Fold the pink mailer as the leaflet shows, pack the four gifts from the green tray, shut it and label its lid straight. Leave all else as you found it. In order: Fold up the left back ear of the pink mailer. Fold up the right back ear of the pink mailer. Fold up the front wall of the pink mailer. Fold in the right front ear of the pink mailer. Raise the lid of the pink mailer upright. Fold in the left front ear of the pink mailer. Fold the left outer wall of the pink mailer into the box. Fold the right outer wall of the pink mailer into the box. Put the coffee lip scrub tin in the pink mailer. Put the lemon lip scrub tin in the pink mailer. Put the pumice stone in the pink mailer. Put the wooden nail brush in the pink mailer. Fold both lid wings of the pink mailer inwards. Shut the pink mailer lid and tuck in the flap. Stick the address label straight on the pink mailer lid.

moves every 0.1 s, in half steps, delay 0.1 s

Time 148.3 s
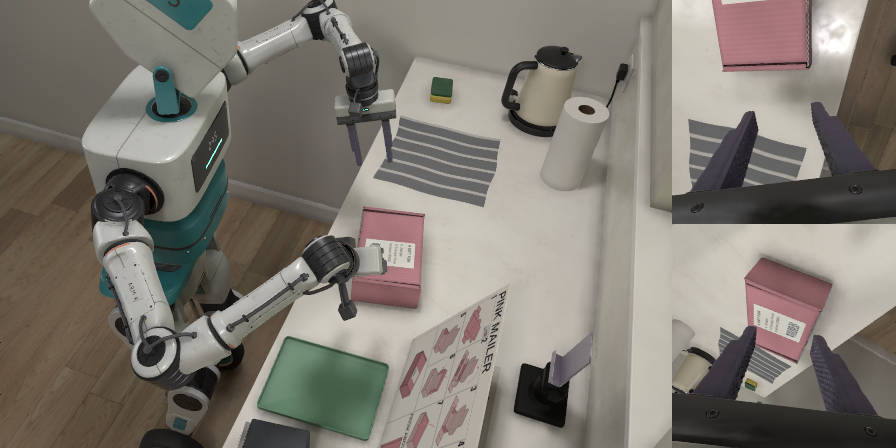C545 R526743459531575558405530512060e443723392 L534744542521598497402522503060e500695615

R500500500
hold
hold
hold
hold
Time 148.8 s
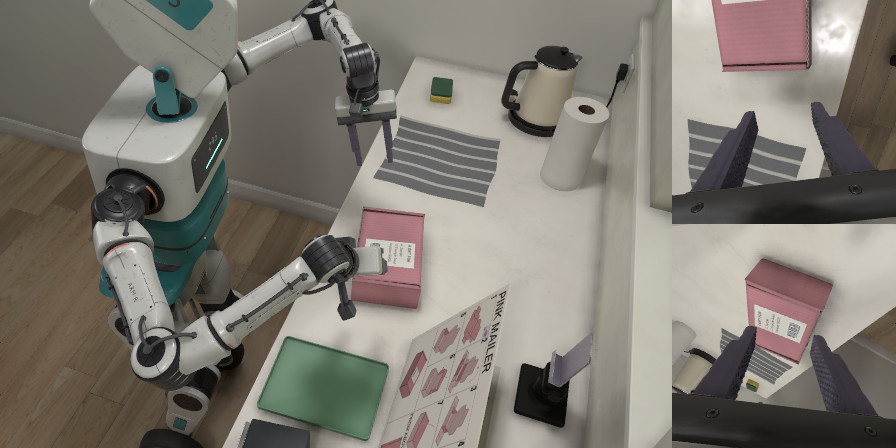C545 R526743459532575558406530512060e442723392 L533744542521598498402521503060e500695614

hold
hold
hold
hold
hold
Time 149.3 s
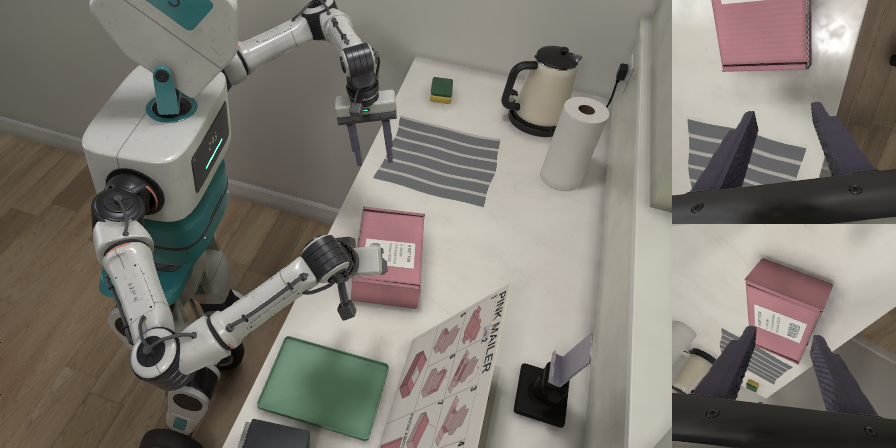C545 R526743459532575558406530512060e442723392 L533744542521598498402521503060e500695614

done
